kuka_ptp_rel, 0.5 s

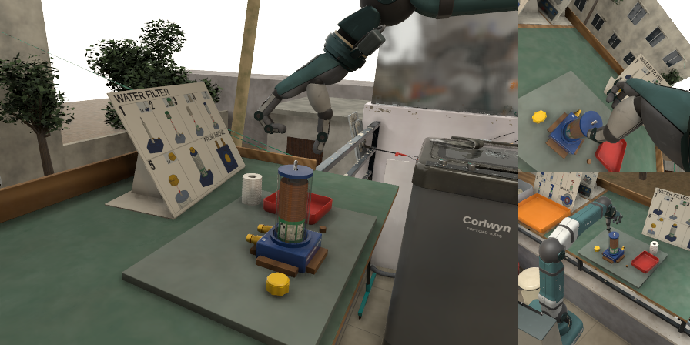R joints 5 3 92 50 0, 578 -28 222, -3 1 -100, 100 -9 -3, 46, tips 15 14 124, 23 73 95, 4 76 100. Torso joints 572. Base. Camera 477 495 351, 28 -90 -32, -95 -31 4

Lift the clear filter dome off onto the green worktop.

PTP_REL {A1 0.49, A2 -0.59, A3 2.06, A4 -2.70, A5 0.08}
GRIP(46.4)
